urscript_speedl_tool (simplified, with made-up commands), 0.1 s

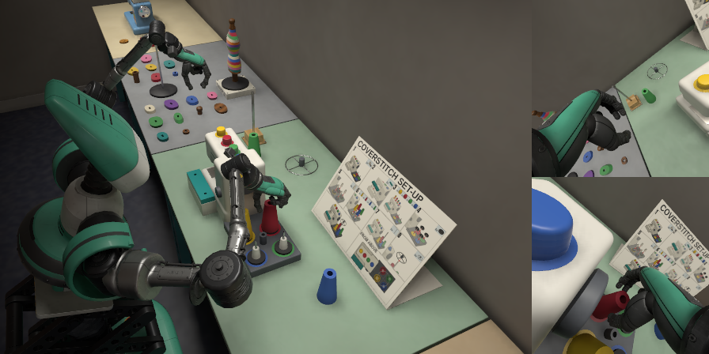R 8 883 945, 1 100 1, 91 -1 42, 50, tips 15 14 124, 24 79 126, 6 79 125, -10 41 65, -21 40 59. L -242 692 1353, -1 100 0, -91 -1 -41, 29, tips 15 -25 124, 23 -68 125, 7 -68 125, -10 -40 66, -21 -39 60. Base. Camera 1008, 0 63 77, 100 0 0

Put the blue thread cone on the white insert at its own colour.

right: speedl(in_tool([-0.018, 0.008, -0.084, 0.00, 0.00, 0.00]), a=5)
right: rq_move(122)
right: set_thumb([0.000, 0.000, 0.000])
right: set_index([0.000, 0.000, 0.000])
right: set_middle([0.000, 0.000, 0.000])
right: set_ring([0.000, -0.002, 0.010])
right: set_little([0.003, -0.010, 0.015])
left: speedl(in_tool([0.000, 0.000, 0.000, 0.00, 0.00, 0.00]), a=5)
left: rq_move(179)
left: set_thumb([0.000, 0.000, 0.000])
left: set_index([0.000, 0.000, 0.000])
left: set_middle([0.000, 0.000, 0.000])
left: set_ring([0.000, 0.000, 0.000])
left: set_little([0.000, 0.000, 0.000])
set_base([0.000, 0.000, 0.00])
